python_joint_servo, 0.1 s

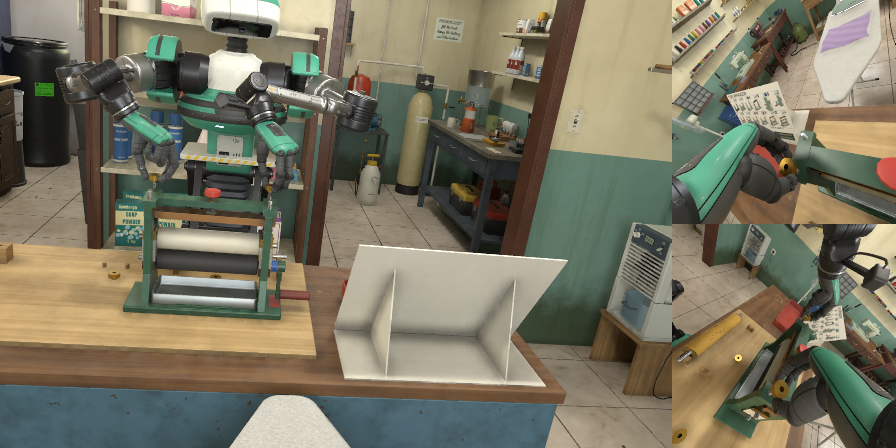R joints 81 34 -69 66 109 -83 -63, 548 -130 298, 1 -1 -100, -4 100 -1, 19, tips 14 29 124, 24 64 125, 6 63 125, -10 43 56, -22 41 51. L joints 83 28 -78 91 47 -107 97, 545 122 298, 0 0 -100, -72 -69 0, 20, tips 15 -28 124, 23 -63 125, 6 -63 125, -10 -43 56, -22 -41 51. Torso joints 426. Base. Camera 1789 88 630, -94 14 -31, 11 99 12
right.servo_j([1.413, 0.596, -1.212, 1.143, 1.896, -1.447, -1.091])
right.gripper.move(0.019)
right.move_thumb(0.014, 0.029, 0.124)
right.move_index(0.024, 0.064, 0.125)
right.move_middle(0.006, 0.063, 0.125)
right.move_ring(-0.010, 0.043, 0.056)
right.move_little(-0.022, 0.041, 0.051)
left.servo_j([1.456, 0.493, -1.360, 1.594, 0.822, -1.861, 1.699])
left.gripper.move(0.020)
left.move_thumb(0.015, -0.028, 0.124)
left.move_index(0.023, -0.063, 0.125)
left.move_middle(0.006, -0.063, 0.125)
left.move_ring(-0.010, -0.043, 0.056)
left.move_little(-0.022, -0.041, 0.051)
torso.move(0.426)
base.move(0.000, 0.000, 0.000)

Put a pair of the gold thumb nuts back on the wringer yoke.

right.servo_j([1.405, 0.597, -1.212, 1.143, 1.893, -1.442, -1.097])
right.gripper.move(0.004)
right.move_thumb(0.015, 0.040, 0.121)
right.move_index(0.023, 0.058, 0.123)
right.move_middle(0.006, 0.059, 0.124)
right.move_little(-0.021, 0.041, 0.051)
left.servo_j([1.449, 0.493, -1.363, 1.593, 0.817, -1.855, 1.703])
left.gripper.move(0.005)
left.move_thumb(0.016, -0.043, 0.120)
left.move_index(0.022, -0.056, 0.123)
left.move_middle(0.006, -0.055, 0.123)
left.move_little(-0.021, -0.041, 0.052)
